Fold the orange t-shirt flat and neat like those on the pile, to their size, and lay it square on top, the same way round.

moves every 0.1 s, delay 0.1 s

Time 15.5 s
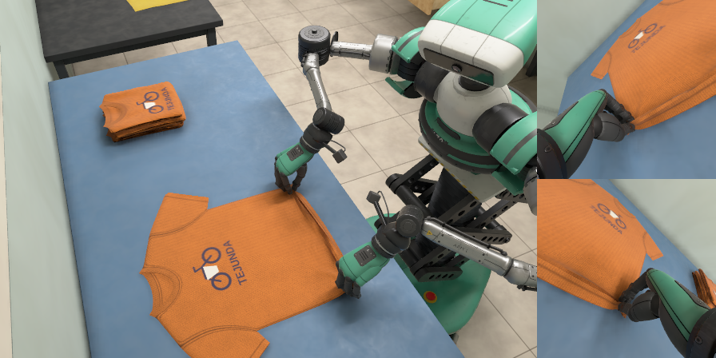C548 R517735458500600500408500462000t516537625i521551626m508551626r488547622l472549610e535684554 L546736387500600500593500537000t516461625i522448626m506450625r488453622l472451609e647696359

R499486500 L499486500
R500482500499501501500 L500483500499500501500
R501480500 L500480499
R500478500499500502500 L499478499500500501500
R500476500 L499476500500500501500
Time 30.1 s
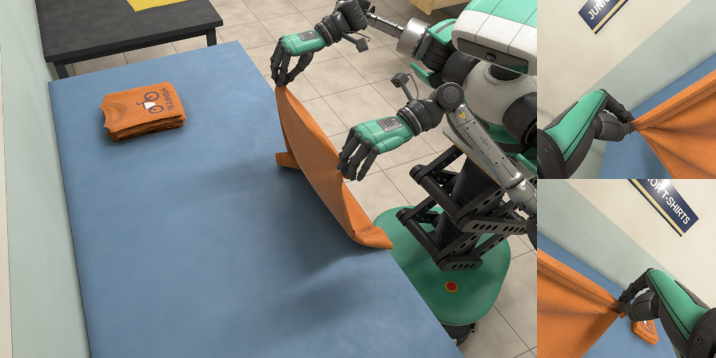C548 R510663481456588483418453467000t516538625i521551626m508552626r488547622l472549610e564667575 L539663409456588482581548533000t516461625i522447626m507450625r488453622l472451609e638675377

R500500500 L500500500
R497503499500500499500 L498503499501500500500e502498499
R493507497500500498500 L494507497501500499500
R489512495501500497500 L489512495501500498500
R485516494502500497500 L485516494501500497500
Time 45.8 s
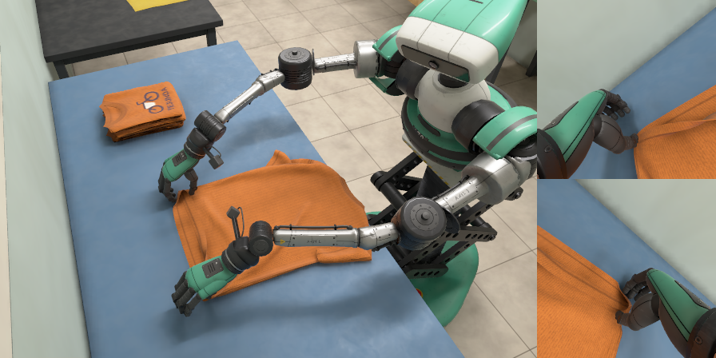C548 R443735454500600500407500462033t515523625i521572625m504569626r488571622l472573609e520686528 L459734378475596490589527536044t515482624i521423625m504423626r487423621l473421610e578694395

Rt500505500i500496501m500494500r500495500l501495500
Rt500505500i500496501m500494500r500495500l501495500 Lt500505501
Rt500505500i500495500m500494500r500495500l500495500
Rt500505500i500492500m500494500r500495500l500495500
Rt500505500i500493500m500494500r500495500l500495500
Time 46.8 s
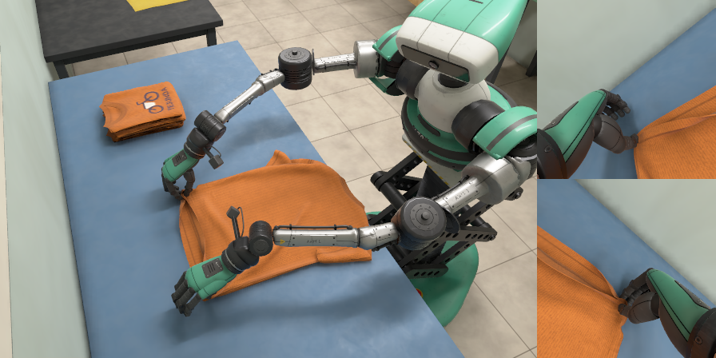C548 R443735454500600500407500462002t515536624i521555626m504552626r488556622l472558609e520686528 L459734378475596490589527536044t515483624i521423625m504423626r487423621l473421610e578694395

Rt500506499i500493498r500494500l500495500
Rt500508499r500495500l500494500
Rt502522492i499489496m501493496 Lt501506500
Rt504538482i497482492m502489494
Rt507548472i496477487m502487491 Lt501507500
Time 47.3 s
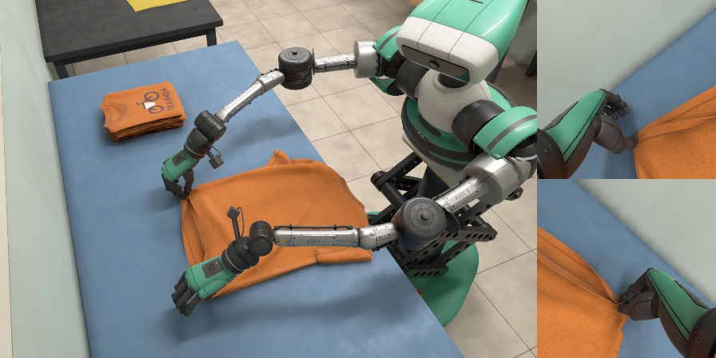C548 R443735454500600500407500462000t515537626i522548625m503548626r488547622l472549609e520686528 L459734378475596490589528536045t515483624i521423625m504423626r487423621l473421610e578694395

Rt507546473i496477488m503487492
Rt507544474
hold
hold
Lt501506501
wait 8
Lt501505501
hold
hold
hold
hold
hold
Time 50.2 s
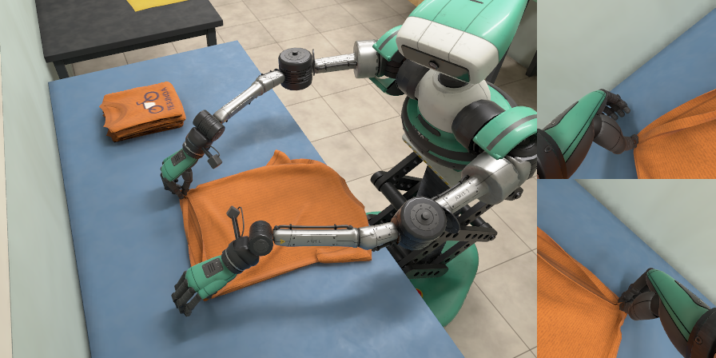C548 R441735454500600500407500462000t514540625i521548625m503548626r488547622l472549609e521686528 L459734378475596490589528536045t515483624i521423625m504423626r487423621l473421610e578694395

R491499503
R491498503
R491498503
R492498503
R494499503
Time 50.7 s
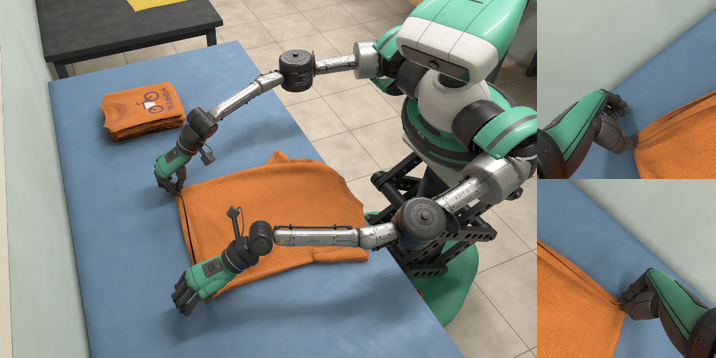C548 R437734456500600500407500462000t514540625i521548625m503548626r488547622l472549609e521686525 L459734378475596490589527536045t515483624i521423625m504423626r487423621l473421610e578694395

R495499502
hold
hold
hold
L501497500500501500500t500497500i500505500m500505500r500505500l500504500
L502489500501502499500t500496500l500509500
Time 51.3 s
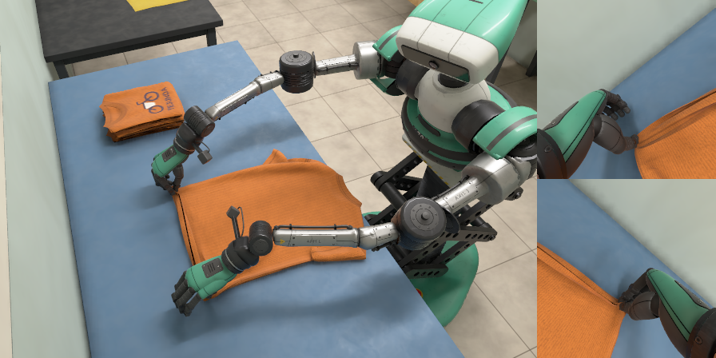C548 R436734456500600500407500462000t514540625i521548625m503548626r488547622l472549609e521686523 L459734378475596490589527536045t515483624i521423625m504423626r487423621l473421610e578694395

L503481501501502498500i500505500m500506500r500505500l500503500
L505476503501503498500t500496500i500505500m500505500r500505500l500504500
L508477504501504498500t500496500
L510479504501505498500t500496500
L512481506501506497500t500499500
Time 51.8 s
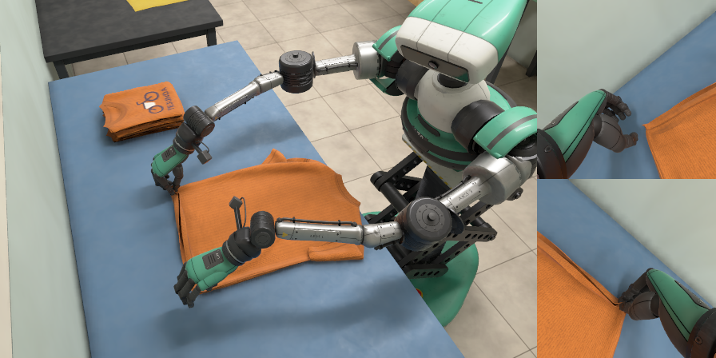C548 R435734457500600500407500462000t514540625i521548625m503548626r488547622l472549609e521686523 L461726379477597492591524533034t515479624i521430625m504431626r487430621l473428610e580691392

L514481509501507496500t500493499i500504499m500503499
R500500501 L517481513501508496500t500498500i500501500m500501500
L520481516501509496500t500495499i500502499m500501499
L523481518501510496500t499501500i500498500m500499500e514494484
L525481521501512496500
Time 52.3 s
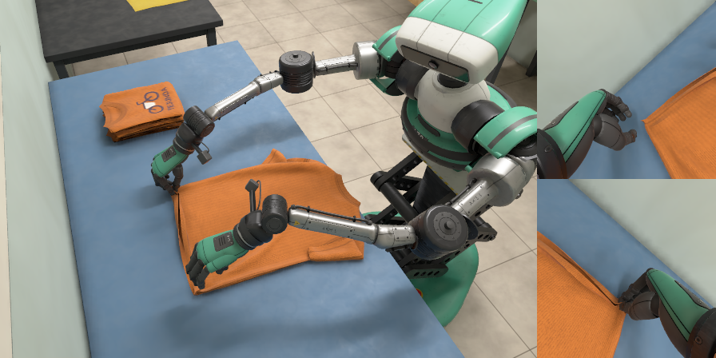C548 R435734457500600500407500462000t514540625i521548625m503548626r488547622l472549609e521686523 L469715385482598496596518520025t515473624i521434625m504433625r487432621l473429610e585689385

L528483524500513495500i500498501
L530484527500513495500
L532486530500514495500
L534488531501515495500
L535490532501515495500e514498489
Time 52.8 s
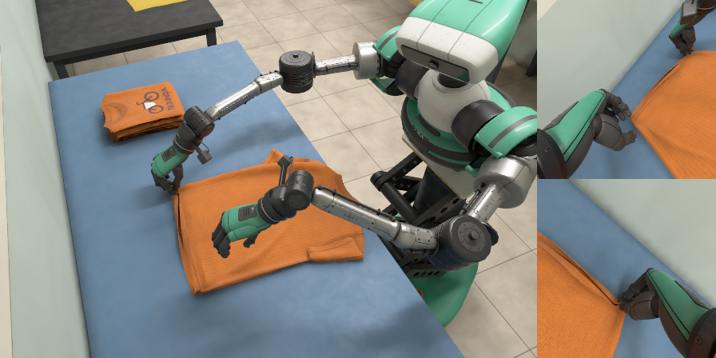C548 R435734457500600500407500462000t514540625i521548625m503548626r488547622l472549609e521686523 L485706397489599498599511497027t515474624i521432626m504432625r487432621l473429610e593687377

L535492532500515496500e513498490
L533494532500514496500e511499492
L532496531500513496500
L529497529500513496500
L527498525500512497500
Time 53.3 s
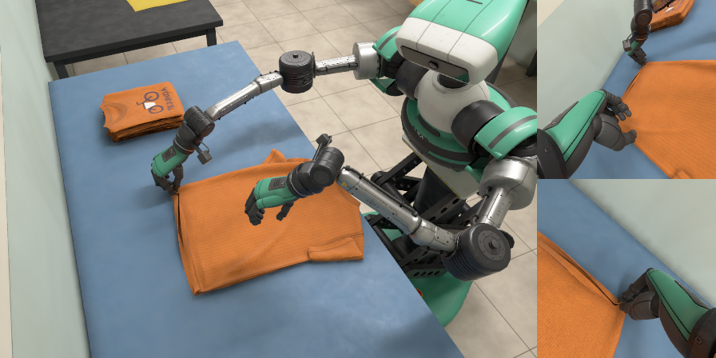C548 R435734457500600500407500462000t514540625i521548625m503548626r488547622l472549609e521686523 L503703413496600500596504472027t515474624i521432626m504432625r487432621l473429610e599687372

L523499522501510497500
L519499518501507498500
L510499511500504499500
hold
hold
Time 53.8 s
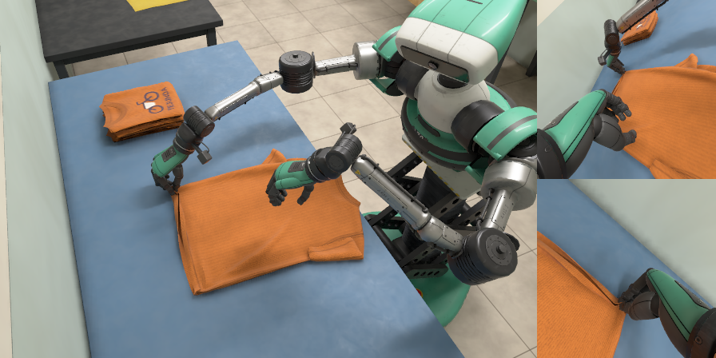C548 R435734457500600500407500462000t514540625i521548625m503548626r488547622l472549609e521686524 L514702423499600500591501458027t515474624i521432626m504432625r487432621l473429610e602688371

L500500500
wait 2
R500499501 B500499501
R500500502500501500500 B500497503
R500500503 B500496504
R500500504500501500500 B499496505
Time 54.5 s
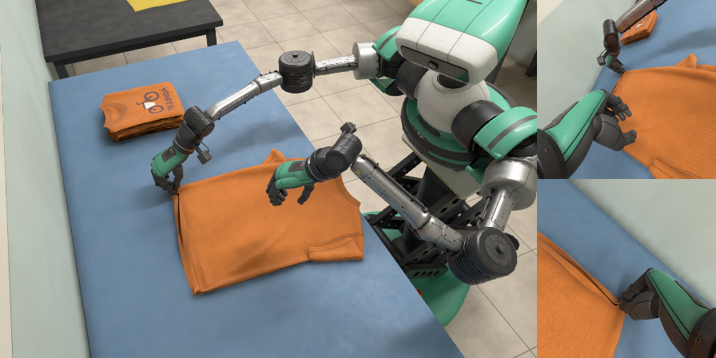C548 R435734456500600500407500462000t514540625i521548625m503548626r488547622l472549609e521686524 L514702423500600500591500458027t515474624i521432626m504432625r487432621l473429610e602688372

R500499504500501500500 B499495506
R501499504500502500500 B499494507
R501499505 B500493508
R500500506500502500500 B500492509
R500500506500502500500 B499491511
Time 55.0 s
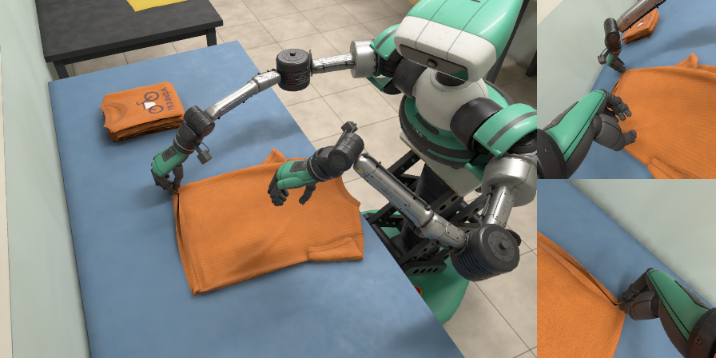C548 R435734457500600500407500463000t514540625i521548625m503548626r488547622l472549609e519686526 L515702423500600500591500460027t515474624i521432626m504432625r487432621l473429610e604688373

R500500507500502500500 B499490512
R501499507500502500500 B499490512
R501499508500503500500 B499489513
R500500509500503500500 B499488514
R501500509500503500500 B499487515
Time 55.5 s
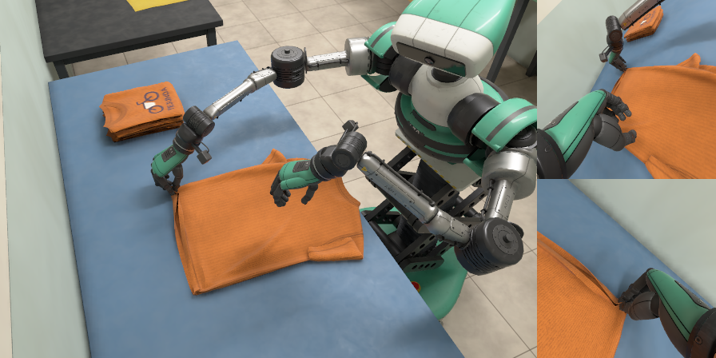C548 R435734457500600500407500462000t514541625i521548625m503548626r488547622l472549609e515686530 L516702423500600500593500463027t515474624i521432626m504432625r487432621l473429610e607688377

R501500509500503500500 B499487515
R501500510500503500500 B499486516
R501499510500503500500 B499485517
R500499511500504500500 B499485518
R500499511500504500500 B499485518
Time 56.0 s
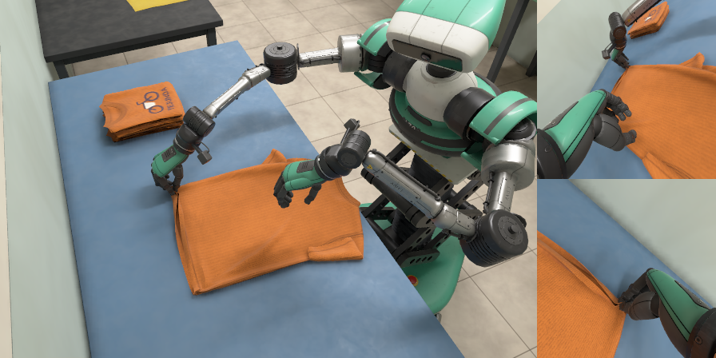C548 R436734457500600500407500462000t514541625i521549625m503548626r488547622l472549609e510686535 L518702423500600500595500469027t515474624i521432626m504432625r487432621l473429610e611688382

R501500511501504500500 B499484518
R501500511501504500500 B499483519
R501500512500504500500 B499483520
R501500512500504500500 B499483520
R501500512500504500500 B498483520
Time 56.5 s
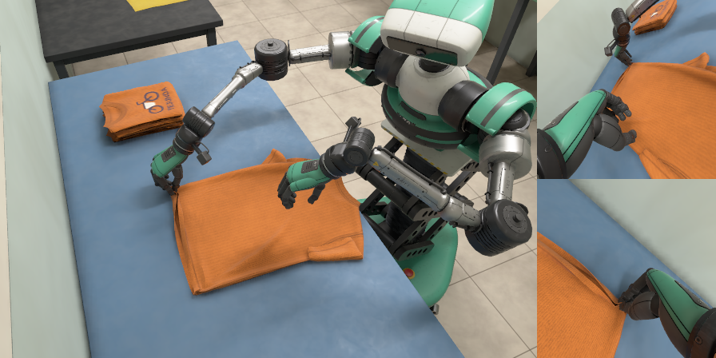C548 R435734456500600500407500463000t514541625i521549625m503548626r488547622l472549609e503685539 L520702423500600500597500476027t515474624i521432626m504432625r487432621l473429610e616688389

R501499511500504500500 B498483521
R501499512500504500500 B499482521
R501499512500504500500 B499482521
R500501513500504500500 L500500500 B499482520
R501500512500504500500 B499482520
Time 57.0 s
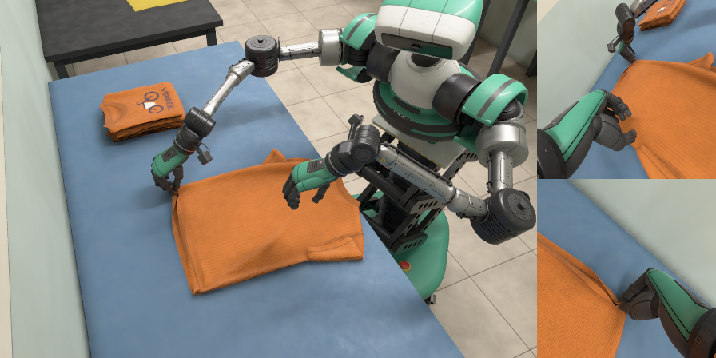C548 R436734456499600500407499462000t514541625i521549625m503548626r488547622l472549609e496685543 L522702423499600500598500482027t515474624i521432626m504432625r487432621l473429610e621688396

R501499512500504500500 B499482521
R501499512500504499500 B498483521
R501500512500504500500 B498483520
R501499512500504500500 B499483520
R500500512500504500500 B499483520
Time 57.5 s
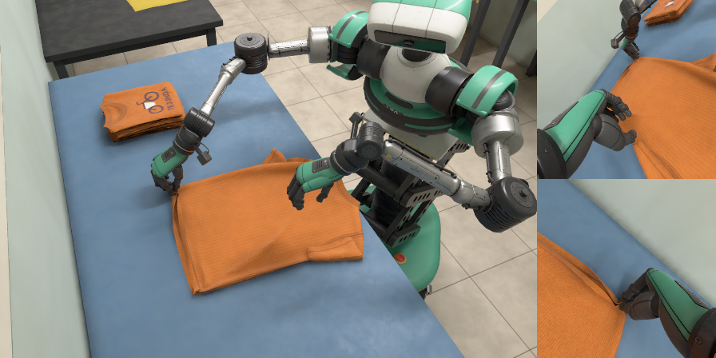C548 R436734456500600500407500462000t514541625i521549625m503548626r488547622l472549609e488685547 L525702423500600500599500490027t515474624i521432626m504432625r487432621l473429610e625688404

R500500511500504500500 B499483519
R501500511501504500500 B499484519
R501499511500504500500 B499484519
R501499510500504500500 B499485518
R501499510500503500500 B499485517
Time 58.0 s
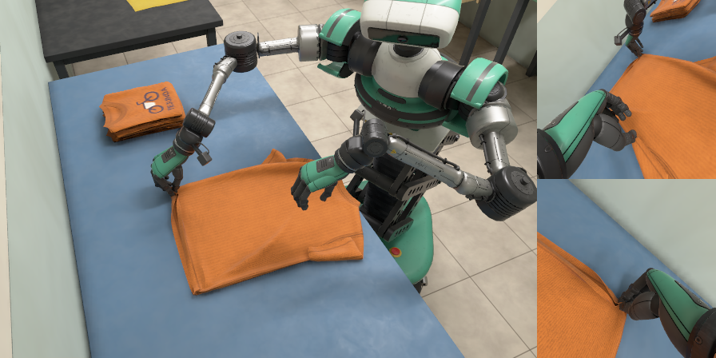C548 R436734456500600500407500462000t514541625i521549625m503548626r488547622l472549609e481685549 L527702423500600500600500497027t515474624i521432626m504432625r487432621l473429610e628688411

R501500510500503500500 B499486516
R500500510500503500500 B498486516
R501500509500503500500 B499487515
R501499508500503500500 B499488515
R500500508501503499500 B499489514
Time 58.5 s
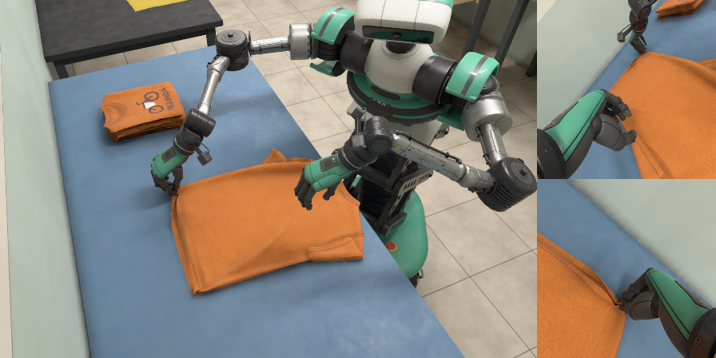C548 R436734456499600500407499462000t514541625i521549625m503548626r488547622l472549609e474685551 L528702424500600500600500503027t515474624i521432626m504432625r487432621l473429610e630688418

R500500507501502499500 B499489513
R501499507500502500500 B499490511
R501499506500502500500 B499491510
R501500506500502500500 B499492510
R501499505500502500500 B500492509
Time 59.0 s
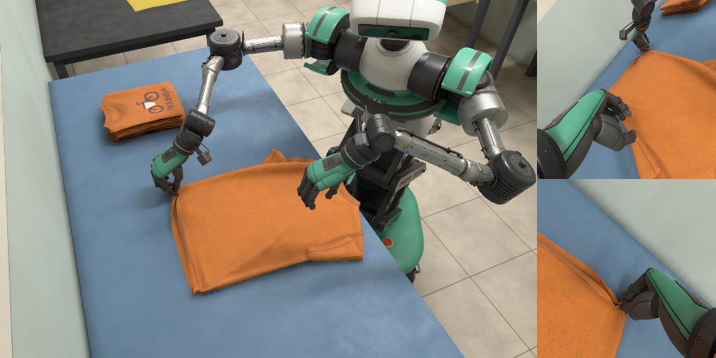C548 R436734456500600500407500462000t514541625i521549625m503548626r488547622l472549609e470685551 L530702424500600500600500508027t515474624i521432626m504432625r487432621l473429610e632688423

R500500505 B500493508
R500500504500501500500 B500494506
R500500503500501500500 B499495505
R500499502 B499496504
R500499502500501500500 B500498504
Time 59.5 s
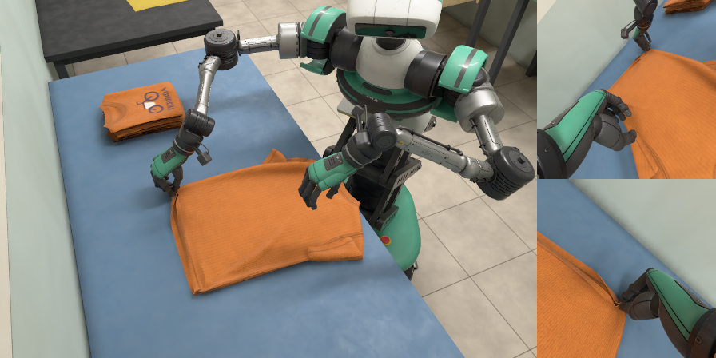C548 R436734456500600500408500462000t514541625i521549625m503548626r488547622l472549609e467685551 L530702425500600500599500511027t515474624i521432626m504432625r487432621l473429610e632688426

B500499502
hold
hold
hold
L499500506500501500500t500503500i500498499m500497500r500497500l500498500
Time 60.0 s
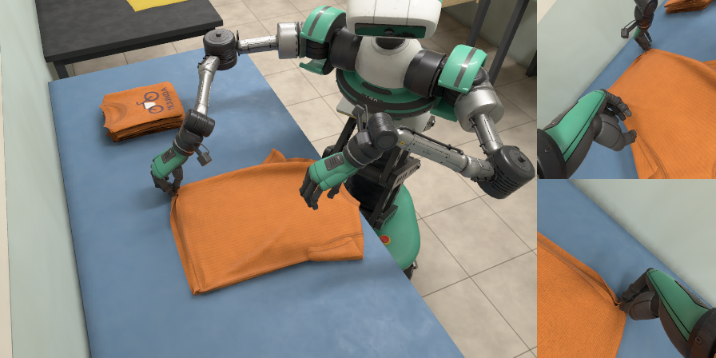C548 R436734456500600500407500462000t514541625i521549625m503548626r488547622l472549609e466685551 L531702425500600500599500512027t515474624i521432626m504432625r487432621l473429610e633688427

L497500512500502500500i500498499
L495501517500503500500i500498500
L494501519500504500500
L493502522500504500500
L492502525500505500500
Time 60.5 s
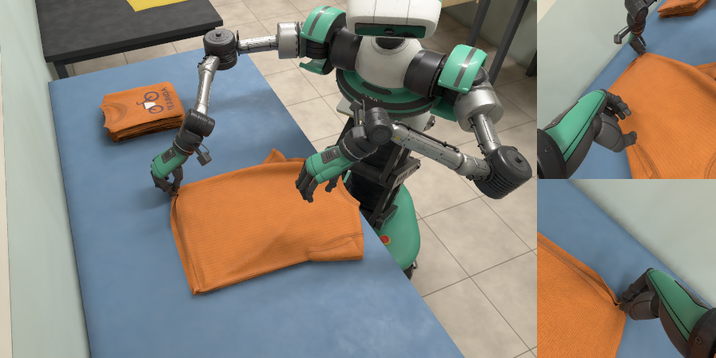C548 R436734456500600500407500462000t514541625i521549625m503548626r488547622l472549609e466685551 L529703431500600500600500507032t515477624i521430625m504430625r487429621l473427610e631688427

L491503527500505500500
L490505529500505500500
L490507531500506500500
L490508532501506500500
L489509534501505500500
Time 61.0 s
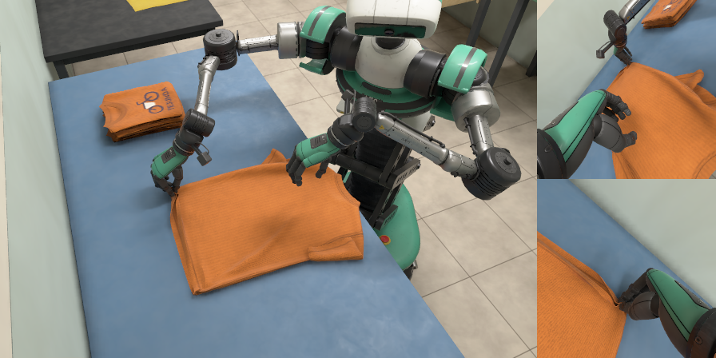C548 R436734456500600500407500462000t514541625i521549625m503548626r488547622l472549609e466685551 L525705445500600499600500498032t515477624i521430625m504429625r487429621l473427610e625690427

L488510534500505500500
L487511534500506500500e483501503
L487512534500506500500
L488512534500505500500
L488513534501504500500
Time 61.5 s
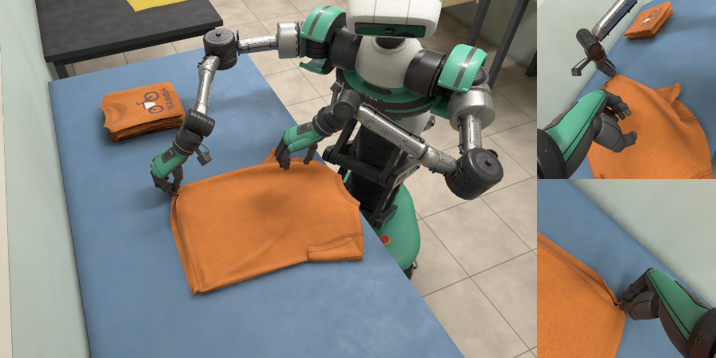C548 R436734456500600500407500462000t514541625i521549625m503548626r488547622l472549609e466684551 L519711463500600500599500488032t515477624i521430625m504429625r487429621l473427610e616691429

L487513534500504501500
L486514534500504501500
L487516534500504500500
L487517532500504500500
L488518529500503500500
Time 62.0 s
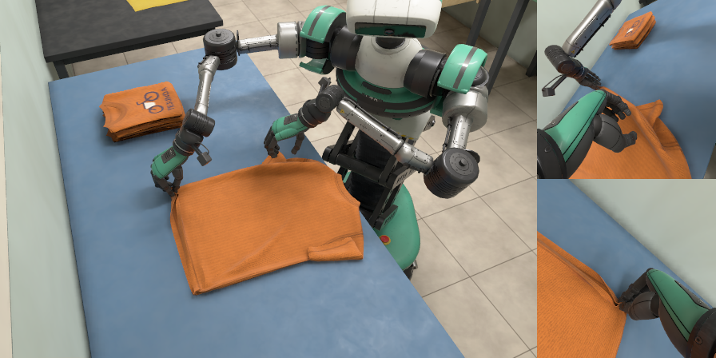C548 R436734456500600500407500462000t514541625i521549625m503548626r488547622l472549609e466684551 L513717479500600500598500481032t515477624i521430625m504429625r487429621l473427610e605695433

L490519524500502500500
L493519517
L496519511e496506503
L498518506
L499518503500501501500
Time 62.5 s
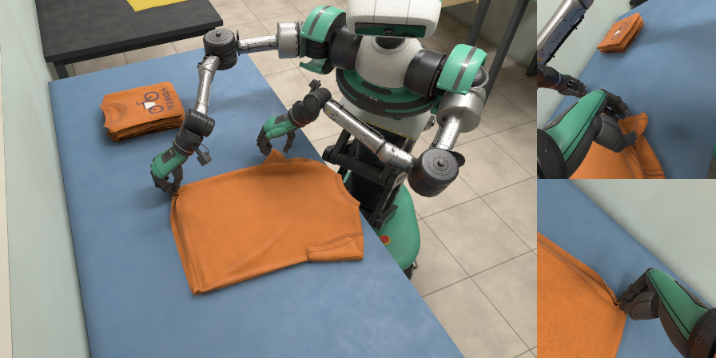C548 R436734456500600500407500462000t514541625i521549625m503548626r488547622l472549609e466684551 L507728492500600500597499477032t515477624i521430625m504429625r487429621l473427610e598699437

L499517502
L500514501
L500508501
hold
L501500500
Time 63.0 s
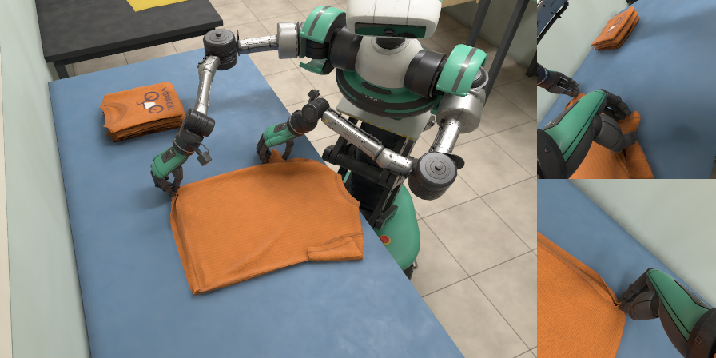C548 R436734456500600500407500462000t514541625i521549625m503548626r488547622l472549609e466684551 L507736493500600500597500476032t515477624i521430625m504430625r487429621l473427610e599702437

hold
Lt500498500i500503500m500502500r500503500l500502500
L500501500t500496500i500505500m500504500r500505500l500504500
L500502500i500505500
Lt500496500i500505500m500504500r500505500l500505500
Lt500497500i500505500m500504500r500505500l500505500
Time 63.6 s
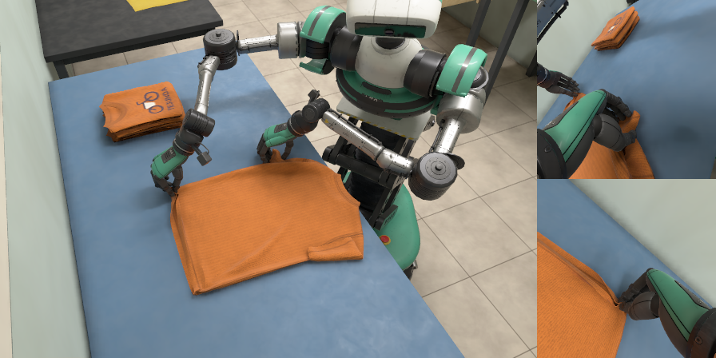C548 R436734456500600500407500462000t514541625i521549625m503548626r488547622l472549609e466684551 L507736493499600500597501476026t515474624i521434625m504433625r487433621l473431610e599702437

Lt500497500i500505500r500505500l500506500
Lt500497500i500505500m500504501r500505500l500506500
Lt500496500i500505500r500505500l500506500
Li500505500m500504500r500505500l500506500
Lt500496500i500505500m500505500r500505500l500506500
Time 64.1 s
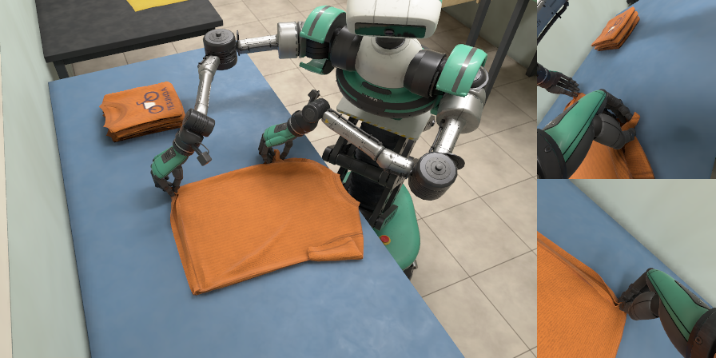C548 R436734456500600500407500462000t514541625i521549625m503548626r488547622l472549609e466684551 L507736493499600500597501476016t515470624i521440625m504438625r487440622l472438610e599702437

Lt500496500i500505500r500505500l500506499
Lt500496500i500505500m500504500r500505500l500506499
Lt500495500i500506499m500504500r500505500l500506500
Lt500495500i500506499m500504501r500505500
Lt501494500m500504501r500505500
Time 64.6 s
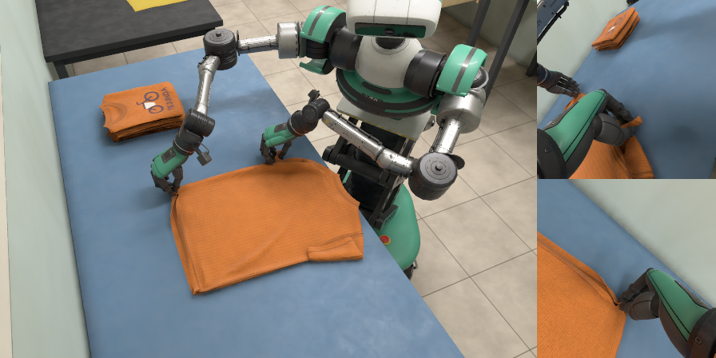C548 R436734456500600500407500462000t514541625i521549625m503548626r488547622l472549609e466684551 L507736493499600500597501476004t514466625i521448626m504445625r487448622l472449609e599702437

Lt501497499m500505500
Lm500506500
Lt501487497i499506498m500502499
Lt503470489i498514494m500505496
Lt506457478i497522489m501509494
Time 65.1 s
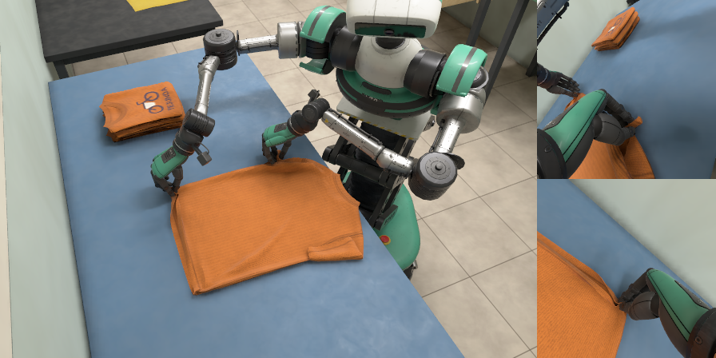C548 R436734456500600500407500462000t514541625i521549625m503548626r488547622l472549609e466684551 L507736493499600500597501476002t515467625i521450626m504451626r487453622l472451609e599702437

Lt507454474i498526487m501511493
hold
hold
hold
L500499502
L500496504
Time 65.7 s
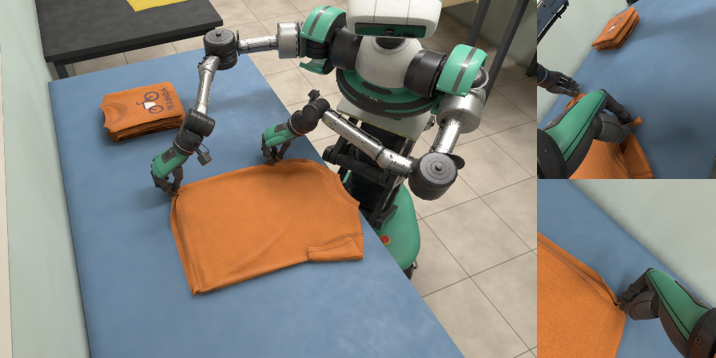C548 R436734456500600500407500462000t514541625i521549625m503548626r488547622l472549609e466684551 L507736493499600500597501476000t515464625i521449626m507448625r487453622l472451609e599702437

L500493506
L500490508m498514493
L500490510
L501492512t506455474
L501493514500502500500m496513493
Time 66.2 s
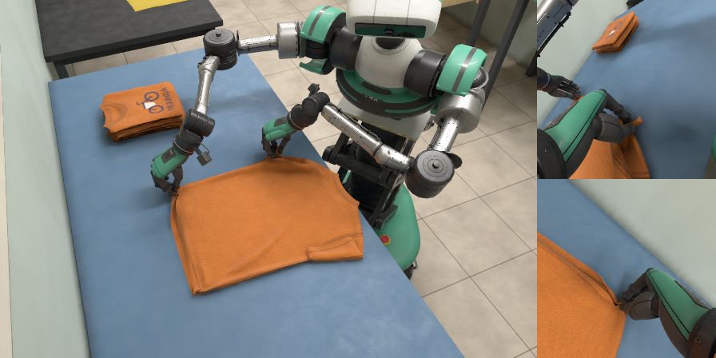C548 R436734456500600500407500462000t514541625i521549625m503548626r488547622l472549609e466684551 L507733497500600500597500477000t515463625i521449626m509448626r487453622l472451609e596701438

L501493515501503500500
L500495514500503499500
L500496513500503500500m497514493
L501498511500503500500
L501499509500503500500
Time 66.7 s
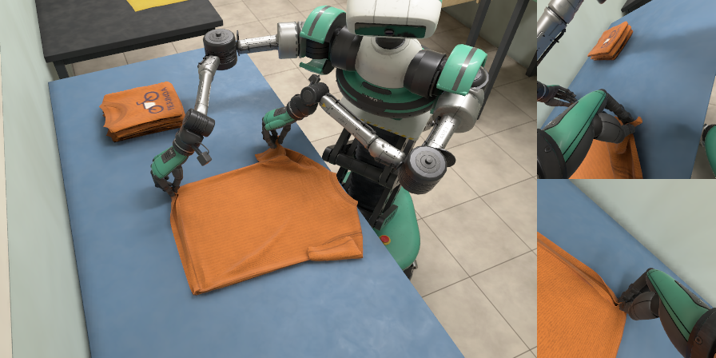C548 R436734456500600500407500462000t514541625i521549625m503548626r488547622l472549609e466684551 L507730504500600500596500472000t515463625i521449626m508447626r487453622l472451609e592700440

L500500506i497526486
hold
hold
hold
hold
R500498500 L502496499501500500500
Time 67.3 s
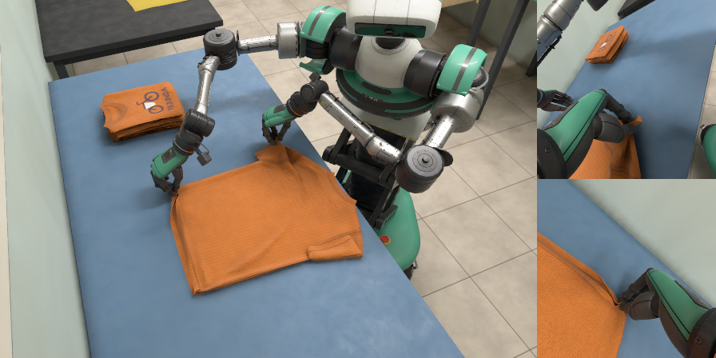C548 R436734456500600500407500462000t514541625i521549625m503548626r488547622l472549609e466684551 L508730506500600500595500470000t515463625i522448626m508447626r487453622l472451609e591700441

R501497499501500500500 L504492497502500501500
R501495498502500501500 L505490496502500501500
R501494498 L506489496502500501500
R501494498502500501500 L506488495503500501500e508495494
R502494498502500501500 L506486494503500501500
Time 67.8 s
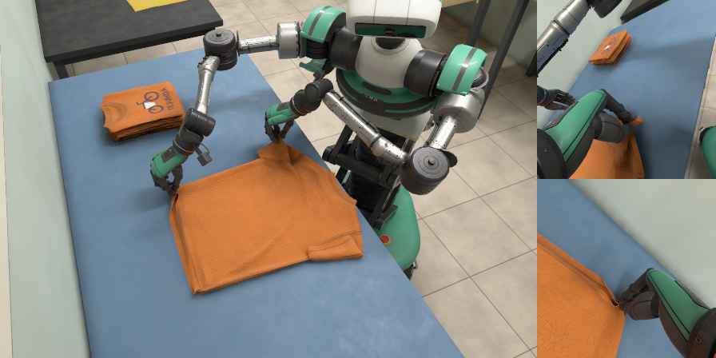C548 R436732455499600502407500462000t514541625i521549625m503548626r488547622l472549609e466684550 L510725505499600503595502470000t515463625i522448626m508447626r487453622l472451609e594700439

R502493497502500501500 L507485493503500502500
R501493497502500501500 L507486491503500502500
R502492496502500501500 L507485489504500502500
R503492495503500501500 L507485488504500501500
R503492495503500502500 L507484486504500501500
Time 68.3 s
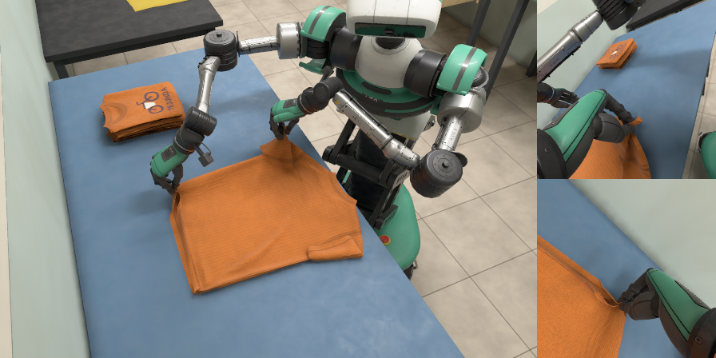C548 R437729454498600506407500462000t514541625i521549625m503548625r488547622l472549609e467682547 L513718500495599509595507470000t515463625i522448626m508447626r487453622l472451609e599698436

R502492494503500502500 L507484485505500502500
R502493494503500502500 L508485483505500502500
R503493493503500501500 L509486481505500502500
R504493493503500502500 L509487480505500503500
R504493492504500502500 L510488479505500503500
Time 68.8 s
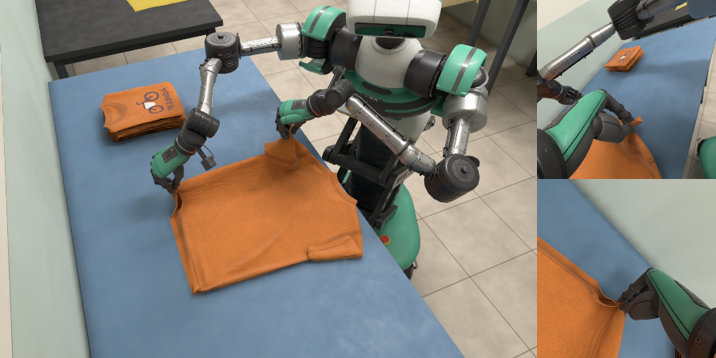C548 R438725451495599512407500462000t514541625i521549625m503548625r488547622l472549609e468681541 L517710491492598518595513471000t515463625i522448626m508447626r487453622l472451609e608699432

R504494491504500502500 L511490477505500502500
R504495490504500502500 L512493476505500502500
R504497491503500502500 L512496475506500502500
R504497491503500502500 L512498475506500503500
R505497490504500502500 L511499475505500503500
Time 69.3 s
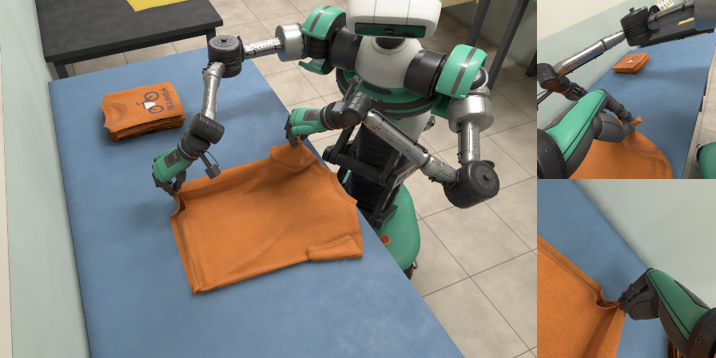C548 R440723446492598518408499462000t514541624i521549625m503548625r488547622l472549609e471679533 L522706479487595528594520473000t515463625i522448626m508447626r487453622l472451609e620702430

R505498490504500502500 L512500475505500502500
R504499490503500502500 L512502476506500502500
R504501491503500502500 L511504477506500502500
R504502491504500502500 L511507477505500502500
R504502491504500501500 L511510478505500503500
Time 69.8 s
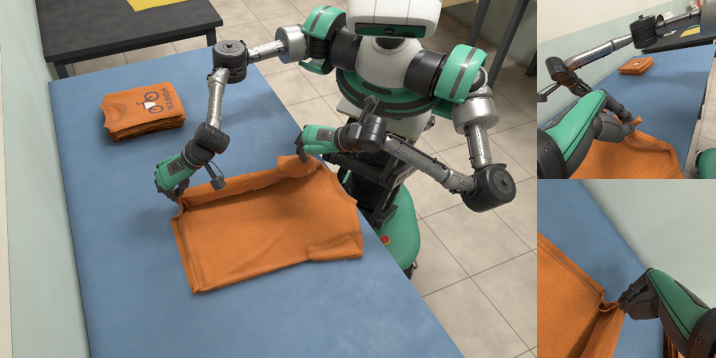C548 R442722441489596525408499462000t514541624i522549625m503548625r488547622l472549609e475678525 L527707467483591537593527476000t515463625i522448626m508447626r487453622l472451609e632707431

R504502491503500501500 L510512480505500503500e519507504
R504503492503500502500 L509512482505500502500
R503504493503500502500 L508514484504500502500
R503505493503500502500 L507515485504500502500
R503505494503500502500 L506515486504500502500
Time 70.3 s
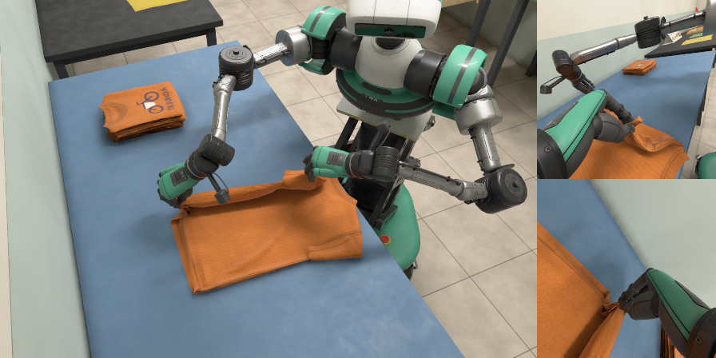C548 R443724437486594531408499462000t514542624i522549625m503548625r488547622l472549609e480679518 L532713457479587545592534478000t515463625i522448626m508447627r487453622l472451609e641712433

R502505495503500502500 L506515488504500502500
R502505495502500501500 L505514490504500501500
R502505495502500501500 L504514492504500501500
R501505497502500501500 L503513494503500502500
R502505497502500501500 L503513494503500502500
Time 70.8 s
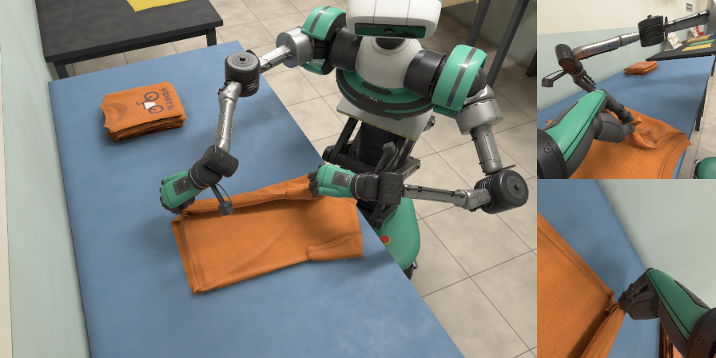C548 R444727434484592535408499462000t514542624i522549625m503548625r488547622l472549609e484680512 L534721451476582552590538481000t515463625i522448626m508447627r487453622l472451609e645716436

R501504498502500501500 L503512495503500501500
R501504498502500501500 L502511496502500501500
R501504498 L502510497502500501500
R501503498501500501500 L502508498
hold
